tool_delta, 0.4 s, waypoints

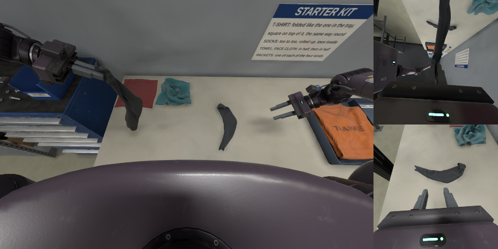R 440 526 329, -71 70 -1, -1 0 100, 40. L -260 269 305, 90 44 0, -1 2 100, 4. Base. Head 0 63. Camera 713, 0 89 45, 100 0 0

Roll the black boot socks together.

R497500499500500500500 L498500503500500500502 B500403501 E500500
